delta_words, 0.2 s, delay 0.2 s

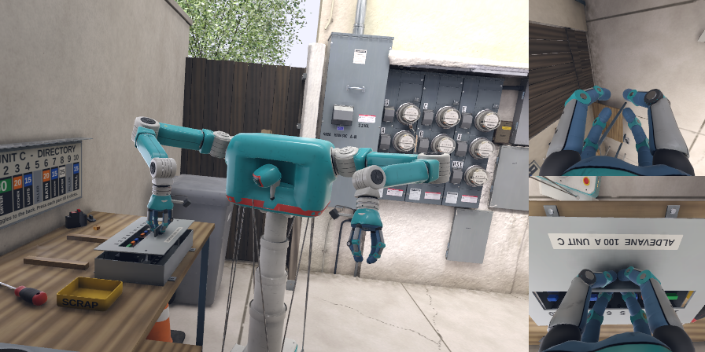R -322 407 1115, -2 100 -1, -74 -3 -67, 4, tips 0 -10 121, 11 0 122, 0 8 122, -8 0 122. L 292 336 844, -5 90 -43, -65 30 70, 27, tips 0 21 123, 21 0 123, 0 -20 123, -21 0 123. Base. Camera 521, 1 17 99, 100 -9 0

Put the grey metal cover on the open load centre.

R down 1 away 6 ccw 1 tipleft 2 close 4t500527478i461500459m501461458r538500459 L right 0 open 1t500501499i500500500m500500500r500500500
